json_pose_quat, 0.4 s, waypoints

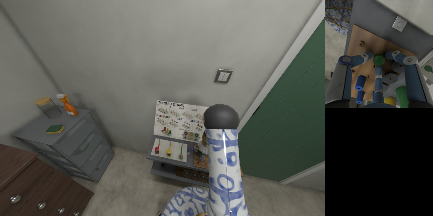R 462 24 26, -1 -1 -100, 100 1 -1, 36, tips 0 -26 146, 23 13 146, -23 13 147. Base. Camera 21 177 785, 73 23 -65, 30 -95 0
{"arm": {"position": [0.462, 0.024, 0.026], "rotation": [0.000, -0.703, -0.711, 0.007], "gripper": 0.036, "thumb": [0.000, -0.026, 0.146], "index": [0.023, 0.013, 0.146], "middle": [-0.023, 0.013, 0.147]}, "base": [0.000, 0.000, 0.000]}

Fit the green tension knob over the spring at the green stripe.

{"arm": {"position": [0.462, 0.024, 0.027], "rotation": [0.000, -0.707, -0.707, 0.006], "gripper": 0.027, "thumb": [0.000, -0.022, 0.146], "index": [0.019, 0.011, 0.146], "middle": [-0.018, 0.010, 0.147]}}
